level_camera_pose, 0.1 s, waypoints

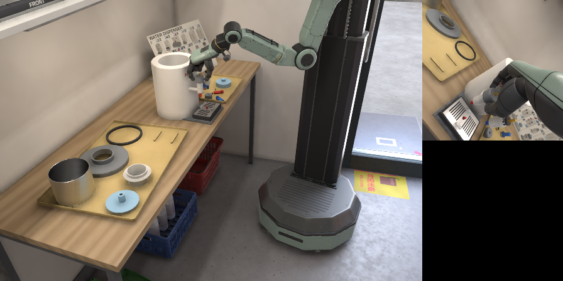R -75 668 1530, -9 96 25, -99 -12 8, 25, tips 15 26 149, 24 86 150, 8 54 84, -13 50 75. Base. Camera 1683, -2 55 83, 100 4 0
R481667633491596525401488508025t500500500i500500500m500500500r500500500 B500500500

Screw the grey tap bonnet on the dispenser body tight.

R481667632490596525401488508013t481510500i518491500m500500499r500500499
